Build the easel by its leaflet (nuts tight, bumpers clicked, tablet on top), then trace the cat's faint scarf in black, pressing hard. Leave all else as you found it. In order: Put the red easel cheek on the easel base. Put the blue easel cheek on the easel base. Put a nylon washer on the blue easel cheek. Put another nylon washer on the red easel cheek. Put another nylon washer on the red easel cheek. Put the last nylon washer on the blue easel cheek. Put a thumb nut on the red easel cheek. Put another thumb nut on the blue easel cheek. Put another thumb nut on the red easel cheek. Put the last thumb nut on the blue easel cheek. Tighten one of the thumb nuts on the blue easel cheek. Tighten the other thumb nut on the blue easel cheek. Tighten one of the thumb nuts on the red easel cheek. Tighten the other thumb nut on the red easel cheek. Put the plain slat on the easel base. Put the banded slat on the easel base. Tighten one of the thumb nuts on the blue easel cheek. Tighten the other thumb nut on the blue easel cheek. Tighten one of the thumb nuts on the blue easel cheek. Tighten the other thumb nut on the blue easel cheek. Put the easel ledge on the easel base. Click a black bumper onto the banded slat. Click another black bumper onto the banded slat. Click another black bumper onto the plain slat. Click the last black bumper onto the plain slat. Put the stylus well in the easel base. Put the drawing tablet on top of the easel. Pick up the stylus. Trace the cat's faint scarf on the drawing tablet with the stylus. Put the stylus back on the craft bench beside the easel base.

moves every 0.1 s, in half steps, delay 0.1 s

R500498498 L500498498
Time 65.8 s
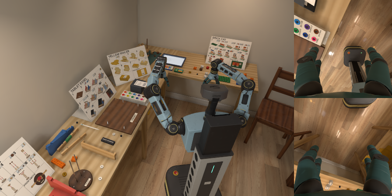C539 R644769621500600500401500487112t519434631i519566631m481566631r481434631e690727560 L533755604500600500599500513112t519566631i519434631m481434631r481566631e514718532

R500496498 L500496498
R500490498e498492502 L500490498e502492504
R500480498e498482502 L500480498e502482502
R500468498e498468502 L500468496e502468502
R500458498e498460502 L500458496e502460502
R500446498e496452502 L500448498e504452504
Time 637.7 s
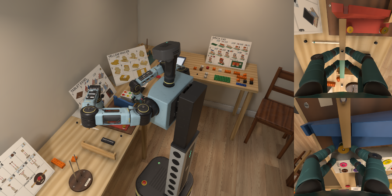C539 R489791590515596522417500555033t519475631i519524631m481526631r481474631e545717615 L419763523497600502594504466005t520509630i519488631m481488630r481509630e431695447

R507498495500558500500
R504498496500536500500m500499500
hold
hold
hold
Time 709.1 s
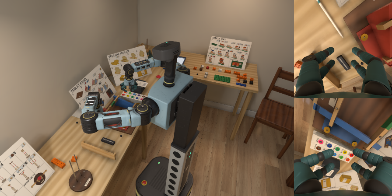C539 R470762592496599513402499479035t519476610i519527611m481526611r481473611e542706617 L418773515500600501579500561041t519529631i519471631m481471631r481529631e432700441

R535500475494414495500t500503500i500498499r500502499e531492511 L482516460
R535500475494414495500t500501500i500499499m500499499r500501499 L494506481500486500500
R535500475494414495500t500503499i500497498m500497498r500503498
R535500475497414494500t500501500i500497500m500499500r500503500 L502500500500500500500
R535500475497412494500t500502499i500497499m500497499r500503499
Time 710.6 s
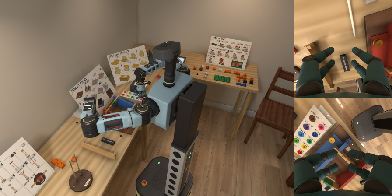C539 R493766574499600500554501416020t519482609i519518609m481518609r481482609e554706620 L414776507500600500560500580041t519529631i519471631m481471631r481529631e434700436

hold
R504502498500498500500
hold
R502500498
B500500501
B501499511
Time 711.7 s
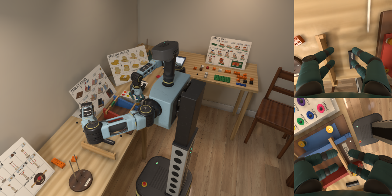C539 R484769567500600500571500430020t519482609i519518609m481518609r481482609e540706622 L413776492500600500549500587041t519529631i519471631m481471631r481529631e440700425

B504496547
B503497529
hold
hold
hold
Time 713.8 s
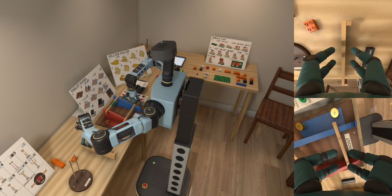C539 R476769562500600500579500439020t519482609i519518609m481518609r481482609e522706623 L412784474500600500539500592032t519524631i519475631m481476631r481525631e451704413

L502568502500500502500t500494500i500505500m500506500r500495500
L504552500t500494500i500505500m500506500r500495500
L504530500t500494500i500505500m500506500r500495500e493504513
Lt500494500i500505500m500506500r500495500e495500508
Lt500494500i500505500m500506500r500495500
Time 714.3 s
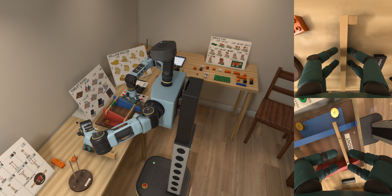C539 R476769562500600500579500439020t519482609i519518609m481518609r481482609e522706623 L412796474500600500539500592016t519515631i519482631m481484631r481518631e450707416

L502500500t500499500i500505500m500506500r500495500
Li500505500m500503500r500495500
Li500505500m500501499r500495500
Lt500498499i500501500m500502499r500499500
Lt500487494i500517492m500519491r500483492
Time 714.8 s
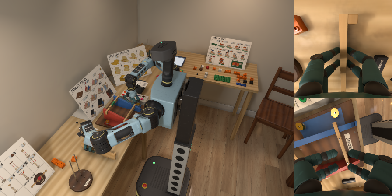C539 R476769562500600500579500439020t519482609i519518609m481518609r481482609e522706623 L412797474500600500539500592010t519513632i519487632m481487632r481513632e450707416

Lt500476488i500532480m500534479r500468480
L502498500t500470481i500541468m500543467r500459468
Lt500472482
Lr500461469
hold
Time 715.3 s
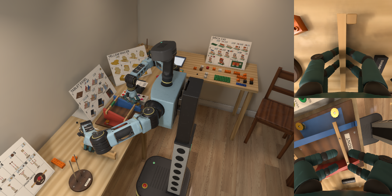C539 R476769562500600500579500439020t519482609i519518609m481518609r481482609e522706623 L412797474500600500539500592005t519510630i519489631m481489631r481511630e450707416

Lt500473483
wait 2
R493506471 L502474500
R480514440 L502448500
R467522402 L500418500
R458526377 L500404498
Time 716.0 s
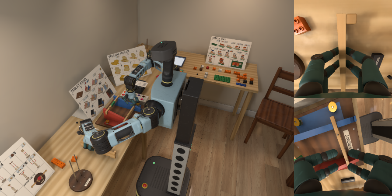C539 R473771554500600500579500439020t519482609i519518609m481518609r481482609e514709618 L412790474499600500539500592005t519510630i519489631m481490631r481511630e451705414

R453530363 L500400500
R452532357e397526385 L502408500
R454532355 L502436500
R454532357
R455536361
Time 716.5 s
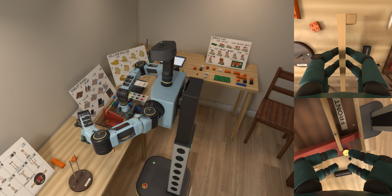C539 R463778524501600501579500439020t519482609i519518609m481518609r481482609e492714594 L412774474499600500539500592005t519510630i519489631m481490631r481511630e452700411

R456540371
R468550400
R479554432
R489542465
hold
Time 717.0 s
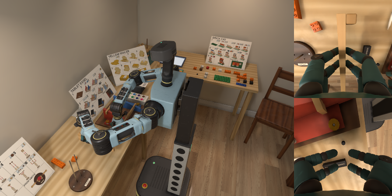C539 R456788504501600501579500439020t519482609i519518609m481518609r481482609e486720573 L412774474500600500539500592005t519510630i519489631m481490631r481511630e452700411

R500506498
hold
hold
R502524500
R502548500
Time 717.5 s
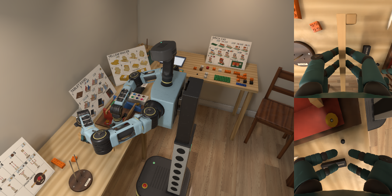C539 R455789504500600500579500439020t519482609i519518609m481518609r481482609e487721573 L412774474500600500539500592005t519510630i519489631m481490631r481511630e452700411

R502568502
R502570502
R502560502
R502548500
R504528500
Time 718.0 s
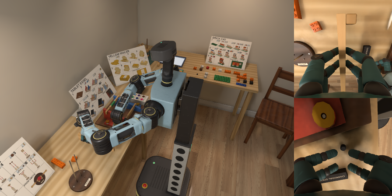C539 R455802504500600500579500439020t519482609i519518609m481518609r481482609e488726570 L412774474500600500539500592005t519510630i519489631m481490631r481511630e452700411

hold
hold
hold
Rt500505500i500495500m500495500r500505500
hold
Rt500505500i500495500m500495500r500505500
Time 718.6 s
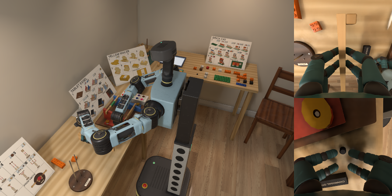C539 R455805504500600500579500439018t519483609i519517609m481517609r481483609e489728569 L412774474500600500539500592005t519510630i519489631m481490631r481511630e452700411

Rt500505500i500495500m500495500r500505500
Rt500505500i500495500m500495500r500505500 Lt500474484i500540468m500541466r500461470
Rt500505500i500495500m500495500r500505500
Rt500500499i500501500m500495500r500505500
R502500500t500499499i500501499m500495500r500505500
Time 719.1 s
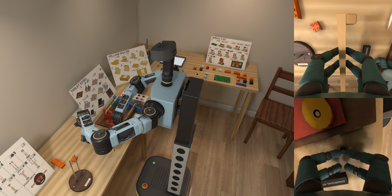C539 R455804504500600500579500439005t519490610i519511610m481510609r481490609e489728569 L412774474500600500539500592005t519510630i519489630m481490631r481511630e452700411

Rt500502499i500497498m500499499r500501499
Rt500504498i500494497m500497497r500502497
Rr500502497
hold
Rm500498498
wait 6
R502498502
R502496502
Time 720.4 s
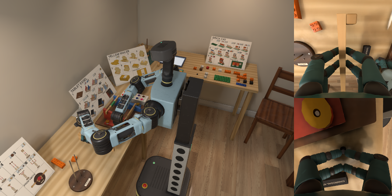C539 R455804504500600500579500439004t519490609i519511609m481506608r481493608e489728569 L412774474500600500539500592005t519510630i519489630m481490631r481511630e452700411

R502494502
R502488500
R502476500e494484503
R502466500t500504497i500494496m500497497r500503497
R502470502
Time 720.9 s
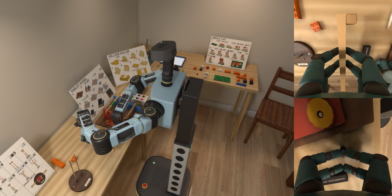C539 R455801504499600500579500439004t519490609i519511609m481506608r481494607e488726570 L412774474500600500539500592005t519510630i519489630m481490631r481511630e452700411

R504482502t500505497i500492495m500496497r500504497
hold
Rt500506497i500491494m500495497r500505497
hold
Rt500507496i500490493m500494496r500506496
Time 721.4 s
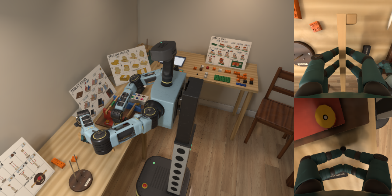C539 R455799504500600500579500439004t519491609i519511609m481506607r481494607e488725571 L412774474500600500539500592005t519510630i519489630m481490631r481511630e452700411

R502482500
R502450500
R502408500
R504374502
R507356513
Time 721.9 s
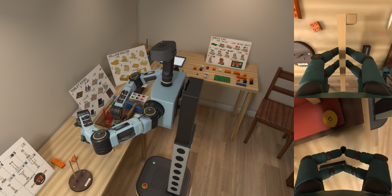C539 R455787504499600500579500438003t519491610i519511610m481506607r481494607e486720573 L412774474500600500539500592005t519510630i519489630m481490631r481511630e452700411

R515350532e492430543 Lt500474485m500542465
R526370563
R540404600
R550444629
R556474648
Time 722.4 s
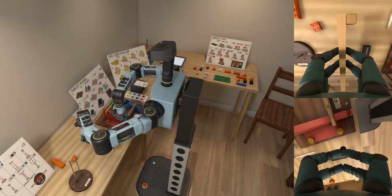C539 R460762518498600499579501439003t519492609i519511610m481506607r481494607e489709590 L412774474500600500539500592005t519510630i519489630m481490631r481511630e452700411

R560490652t500503498i500493496m500497499r500503499
R561498655i500494496m500498499r500502499
R561500653
R563500655
R563500655
